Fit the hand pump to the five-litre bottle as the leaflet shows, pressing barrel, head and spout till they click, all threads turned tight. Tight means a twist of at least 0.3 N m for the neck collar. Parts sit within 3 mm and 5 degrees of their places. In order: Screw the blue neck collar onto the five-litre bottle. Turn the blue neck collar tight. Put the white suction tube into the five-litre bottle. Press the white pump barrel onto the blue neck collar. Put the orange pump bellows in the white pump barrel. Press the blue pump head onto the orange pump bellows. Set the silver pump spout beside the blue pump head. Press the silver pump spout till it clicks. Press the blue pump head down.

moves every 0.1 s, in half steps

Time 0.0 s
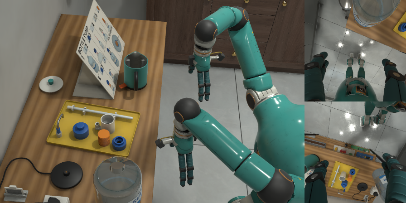C546 R553756521500600501525501403126t500425646i512574647m488574647e591724579 L533762438499600500474500597126t500575645i512426647m488426647e588723391

hold
R500494500 L500494500
R503482501e506482499 L503482501e492500495
R503468501499500503500e512462500 L503466501499500503500e490492495
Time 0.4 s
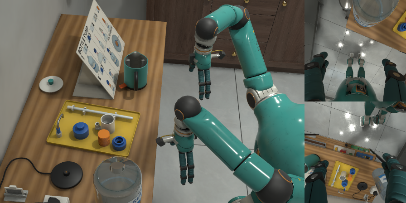C546 R553754522500600501525501403126t500425646i512574647m488574647e591723579 L533760438499600500474500597126t500575645i512426647m488426647e588723391

R503456501e515450498 L503452501e493478500
R504446500e517444494 L503444501e495472508
R503446501e519442493 L503444501e501468509
R503454501e519444496 L503452501e504464507
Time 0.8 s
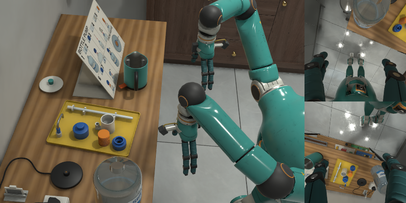C546 R554742522499600500525501403126t500425646i512574647m488574647e595711578 L534746438498600500474500597126t500575645i512426647m488426647e587717392

R503456501499500503500e520444498 L503456501499500503500e507462508
R503452501e522442494 L501452502e509460511
R503456501e523442491 L501456502e511462514
R500464500e523444491 L500462500e511464514
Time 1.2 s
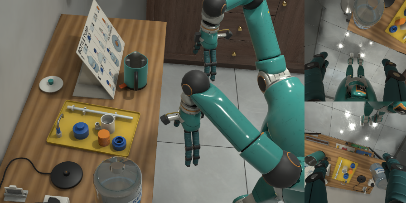C546 R555731522498600500525501403126t500425646i512574647m488574647e600698577 L534736438497600500474500597126t500575645i512426647m488426647e589708394

R498464501e523444488 L500464500e513464518
R497464499e522444487 L500466500e515468521
R497470499e522444482 L497474499e517472527
R493482497501500497500e522446478 L493488497501500497500e515480533
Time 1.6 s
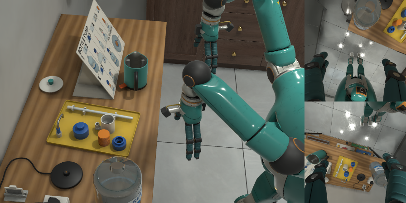C546 R554724522498600500525501403126t500425646i512574647m488574647e605685574 L534729438497600500474500597126t500575645i512426647m488426647e592701399

R489500497 L491508496501500495500e504500526
R489510497501500497500 L491514496e495510510
hold
hold
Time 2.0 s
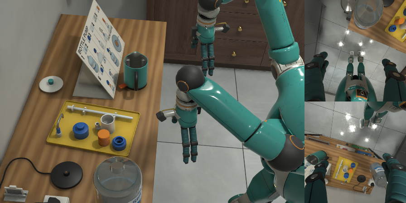C546 R552726521501600501525501403126t500425646i512574647m488574647e605681571 L532731437500600500474500597126t500575645i512426647m488426647e592702403

hold
hold
L500498500 B504499506
B515496518
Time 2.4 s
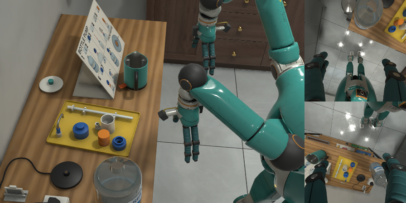C546 R552725520500600501526501403126t500425646i512574647m488574647e605681571 L533730436499600500473500596126t500575645i512426647m488426647e592701402

B528492534
B540490549
B549488559
B554487565
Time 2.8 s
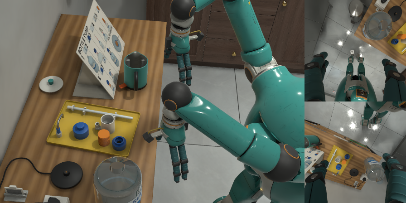C546 R526725503500600501541501409126t500425646i512574647m488574647e575681562 L521731417499600500458500591126t500575645i512426647m488426647e587701394

B556487568
B554488565
B547489558
B538491548
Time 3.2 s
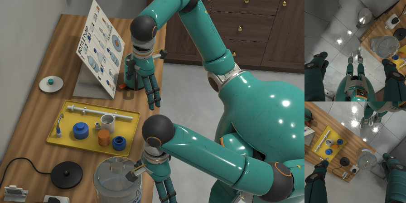C546 R499725476500600501557501418126t500425646i512574647m488574647e536681544 L511731391500600500442500581126t500575645i512426647m488426647e580701381

B527493535
B515496518
hold
hold
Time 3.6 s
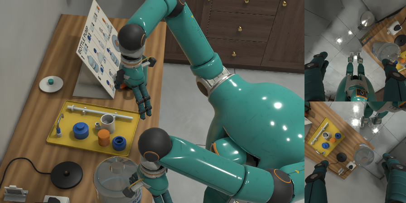C546 R494725469500600501561501421126t500425646i512574647m488574647e524681536 L509731384500600500438500578126t500575645i512426647m488426647e579701376

hold
hold
hold
hold
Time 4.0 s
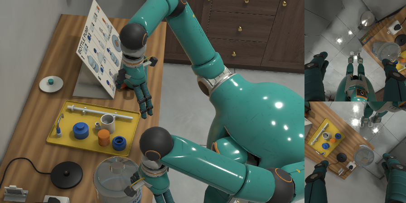C546 R495725469500600501561501421126t500425646i512574647m488574647e524681536 L510731384500600500438500578126t500575645i512426647m488426647e579701376

L501498502
hold
hold
hold
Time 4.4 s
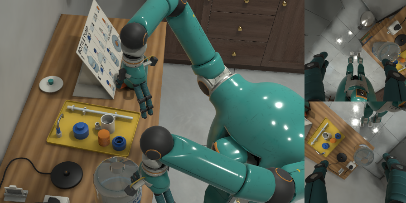C546 R495725469500600501561501421126t500425646i512574647m488574647e524681536 L510730385499600500438500578126t500575645i512426647m488426647e579701376

R480500505500492500500t500508500i500492500m500492500
R459500513500482500500t500512500i500488500m500488500e478516502
R442506521500472500500t500511500i500489500m500489500
R436514525500466500500t500509499i500490499m500490499
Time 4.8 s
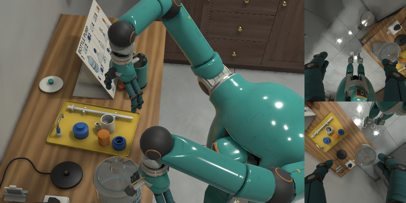C546 R485726473500600501573500432107t500437646i512562647m488562647e520684536 L510730385499600500438500578126t500575645i512426647m488426647e579701376

R443530532500466500500t500507500i500489500m500489500
R456546539499466503500t500506500i500489500m500489500
R471558541499464503500t500506500i500488500m500488500
R484564543501464502500t500507500i500489500m500489500
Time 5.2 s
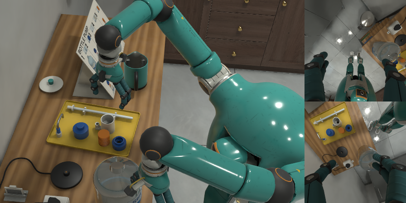C546 R477737481500600500589500454086t500445646i512548647m488548647e515691542 L510730385499600500438500578126t500575645i512426647m488426647e579701376

R492566540500466500500t500507500i500496500m500496500
R497568537500466500500t500508500i500496500m500496500
R501570537500464500500t500509500
R504570537500464500500t500506500i500492499m500492499
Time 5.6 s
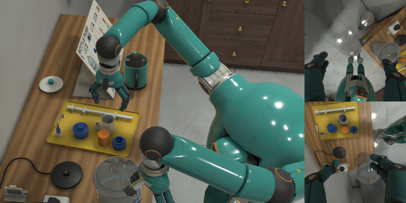C546 R476750488500600500597500477073t500453646i512543647m488543647e512700553 L510730384499600500438500578126t500575645i512426647m488426647e579701376

R504570537500466500500t500499500i500499500m500499500
R504570537500466500500t500498500i500499500m500499500
R504570537500466500500t500502499i500502500m500502500
R504570537500464500500t500503500
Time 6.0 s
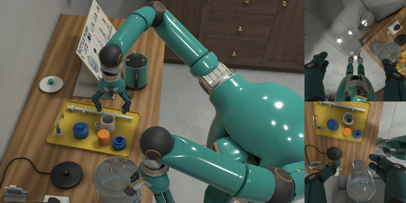C546 R477766497500600500600500503069t500454646i512541647m488541647e512711563 L510730384499600500438500578126t500575645i512426647m488426647e579701376

R506570536500464500500
R506570536500466500500t500501500
R504570537501466502500
R503570536501466502500
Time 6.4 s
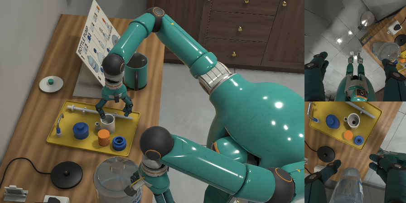C546 R478784506500600500594500533068t500457646i512542646m488542646e513723571 L510730384499600500438500578126t500575645i512426647m488426647e579701376

R504570533500466500500
R504570530500466500500
R504566526500468500500
R504560521500472500500
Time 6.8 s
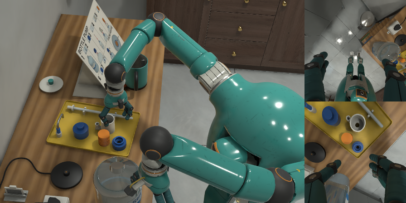C546 R479799512500600500583500556068t500457645i512542646m488542646e515732576 L510730385499600500438500578126t500575645i512426647m488426647e579701376

R501552513500482500500e504502502
R500542504501492502500
R500522500
R499506498
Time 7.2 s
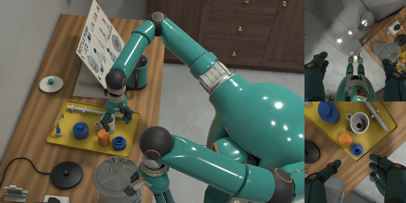C546 R479806513500600500579500561068t500457645i512542646m488542646e515731576 L510730384499600500438500578126t500575645i512426647m488426647e579701376

hold
hold
R503526501
R504554500499500498500
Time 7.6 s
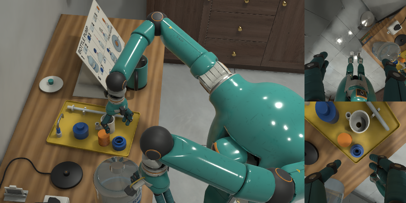C546 R480810513500600500579500561068t500457645i512542646m488542646e515730576 L510730385499600500438500578126t500575645i512426647m488426647e579701376

R506566499
R506568499
R504556500
R501538502
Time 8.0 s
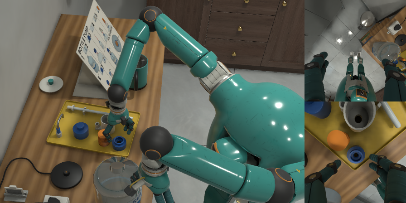C546 R481823513501600500579499561068t500457645i512542646m488542646e509717563 L510730384499600500438500578126t500575645i512426647m488426647e579701376

R500520500
hold
hold
hold
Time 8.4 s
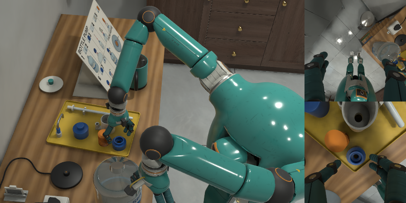C546 R481825513500600500579500561068t500457645i512542646m488542646e508715560 L510730385499600500438500578126t500575645i512426647m488426647e579701376

R500522500500498500500
R500544500
R500548500
R500538500499500503500
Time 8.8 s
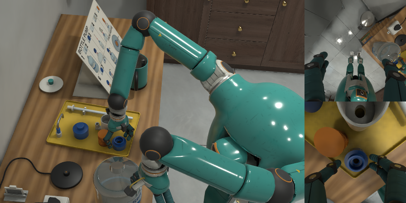C546 R481833513501600500579499562068t500457645i512542646m488542646e503714551 L510731384499600500438500578126t500575645i512426647m488426647e579701376

R500520500
hold
R500500500
hold
hold
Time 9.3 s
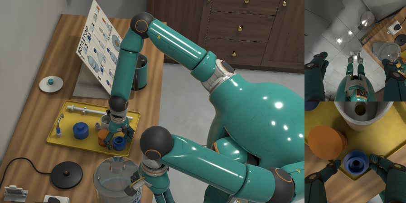C546 R481835513499600500579501562068t500457645i512542646m488542646e502714549 L510730384499600500438500578126t500575645i512426647m488426647e579701376

Re498492489
Re496488479
Rt500503500i500497500m500497500e496484474
R501498502t500505500i500495500m500495500
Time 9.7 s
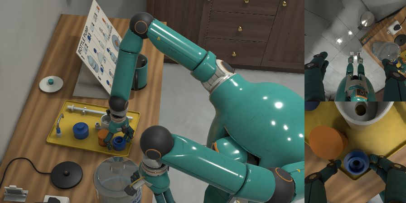C546 R481835514499600500579501562065t500458645i512541646m488541646e501712545 L510730384499600500438500578126t500575645i512426647m488426647e579701376

R502500503501500497500t500505500i500495500m500495500
Rt500505500i500495500m500495500
Rt500505500i500495500m500495500
R500498500t500505500i500495500m500495500
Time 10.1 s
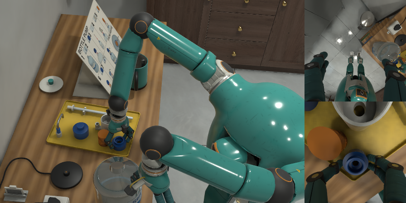C546 R481835514500600500579500561055t500463646i512536646m488536646e501712546 L510730385499600500438500578126t500575645i512426647m488426647e579701376

Rt500501500i500499500m500495500
Rt500511498i500492499m500492499
Rt500526493i500481496m500482496
R502478499t500539484i500471491m500472491
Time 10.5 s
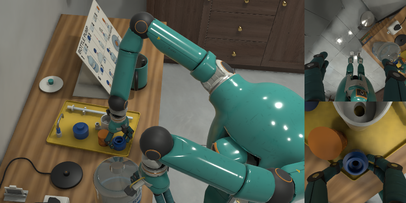C546 R481834514501600500579500562051t500466645i512534646m488533646e501712546 L510730384499600500438500578126t500575645i512426647m488426647e579701376

R504450500t500538484i500470491m500471491
R509444499t500538484i500468490m500469490e533496562
R512452500m500468490e530512566
R512458500502498499500e528518558 Le500498504
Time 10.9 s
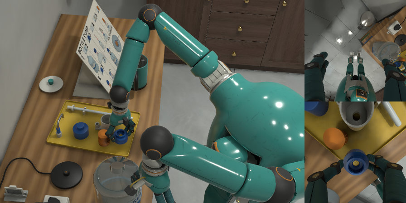C546 R483822513500600499579500562049t500467645i512534646m488533646e508711559 L510730385499600500438500578126t500575645i512426647m488426647e579701377

R512462497502496499500e522502533 Le499502498
R514462496500496500500e520472498
R521440492500496500500e530428472
R530412491500494500500e553400463
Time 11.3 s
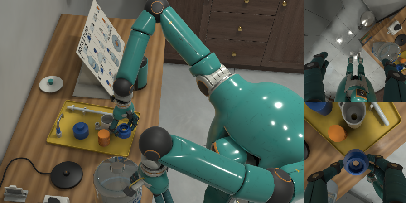C546 R487811512501600500576500564049t500467645i512534646m488533646e514704560 L510731384499600500438500578126t500575645i512426647m488426647e579701376

R535400493500494500500e570412481
R537402492500494500500e573448512
R539404491500494500500e572476534
R539400491500492500500e568494543
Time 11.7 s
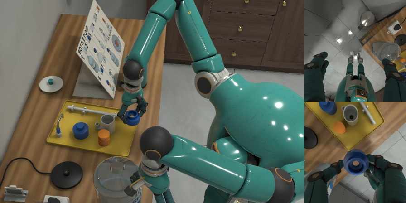C546 R494792511499600500574501567049t500467645i512534646m488533646e530690561 L510730384499600500438500578126t500575645i512426647m488426647e579701376

R539400491501492497500e557510547
R539398491501492497500e542524547
R540398490501492497500e527534544
R539398488500492500500e508540540
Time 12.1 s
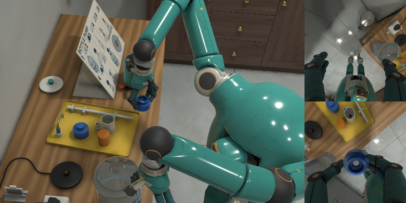C546 R504766508500600500569500572049t500467645i512534646m488533646e541694571 L510730384499600500438500578126t500575645i512426647m488426647e579701376

R535400481500494500500e473548528
R529400471501494497500e432552511
R515422467501494497500e414544489
R505452469502496499500
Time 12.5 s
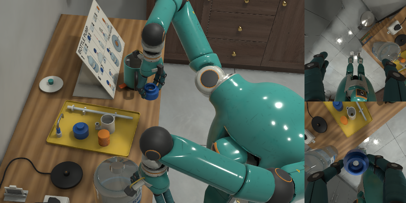C546 R509749504500600500566500575049t500467645i512534646m488533646e531704574 L510731385499600500438500578126t500575645i512426647m488426647e579701376

R499472471502498499500
R497478476498498497500e398564466
R497478476e392574449
R497478472500498500500e417542445
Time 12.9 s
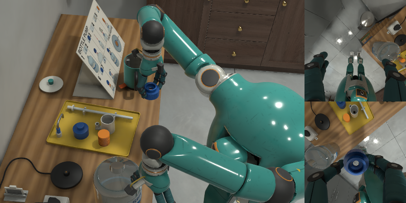C546 R509743497501600499565500576049t500467645i512534646m488533646e510717566 L510730385499600500438500579126t500575645i512426647m488426647e579701376

R489480455501496502500e437512438
R477480432501494502500e441494426
R468488412502494499500e442490411
R458500404500494500500e447496406
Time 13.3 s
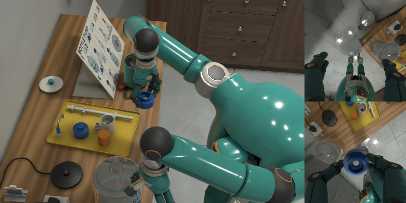C546 R504739481501600501562499579049t500467645i512534646m488533646e496717549 L510731384500600500438500578126t500575645i512426647m488426647e579701376

R453506402498492501500e463492415
R453512402498492501500e474486422
R454514404498494501500e484478428
R451518403498494501500e492474432
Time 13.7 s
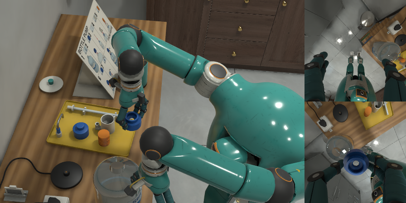C546 R493742459501600501558499582049t500467645i512534646m488533646e490714530 L510730385499600500438500578126t500575645i512426647m488426647e579701376

R451518408498494501500e493482430
R456524416498494501500e489502432
R465530435498494501500
R479534461497496502500
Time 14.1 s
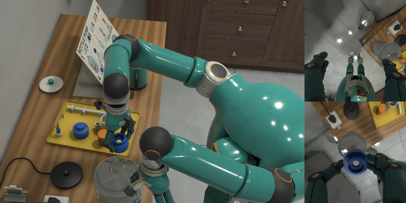C546 R485748443501600501554499584049t500467645i512534646m488533646e488712514 L510730384499600500438500578126t500575645i512426647m488426647e579701376

R490534483
R497522495497498499500
R500510500
hold
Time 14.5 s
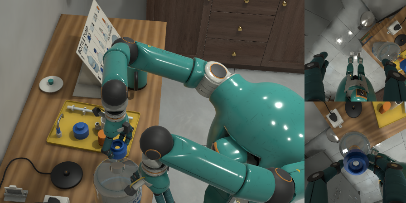C546 R484752442501600500553499585049t500467645i512534646m488533646e487715513 L510730385499600500438500578126t500575645i512426647m488426647e579701376

hold
R500500500
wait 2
R499516498
R498534497t500535486i500469490m500469490
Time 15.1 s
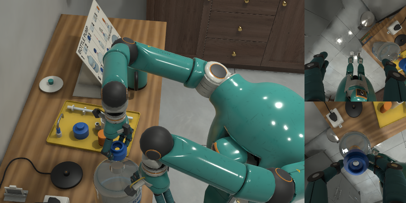C546 R484755442501600500553500585049t500467645i512534646m488533646e487716514 L510730384499600500438500578126t500575645i512426647m488426647e579701376

R496542498t500534487i500470491m500470491
R496542498t500533488i500471491m500471491
R498542497
R501542497501500502500i500471492m500472492e498510504
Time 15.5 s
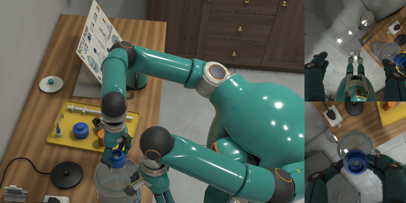C546 R484764441501600500553500585049t500467645i512534646m488533646e485720514 L510730385499600500438500578126t500575645i512426647m488426647e579701376

R500536500t500532489i500472492
R500528500498504501500
R498518501500524500500
R498504501500550500500
